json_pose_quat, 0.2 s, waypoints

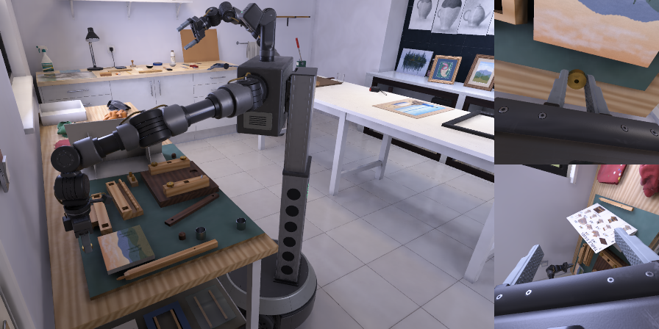R 550 -283 590, 60 62 -50, -1 -63 -78, 110. L 455 738 70, 0 0 -100, -71 70 0, 26. Base. Camera -204 1394 736, 21 -88 -43, -97 -24 1
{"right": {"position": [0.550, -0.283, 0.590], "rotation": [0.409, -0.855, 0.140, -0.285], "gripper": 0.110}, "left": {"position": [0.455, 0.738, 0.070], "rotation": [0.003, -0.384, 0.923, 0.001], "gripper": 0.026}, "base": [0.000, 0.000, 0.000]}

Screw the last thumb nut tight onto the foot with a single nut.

{"left": {"position": [0.455, 0.737, 0.089], "rotation": [0.003, -0.339, 0.941, 0.001], "gripper": 0.000}}
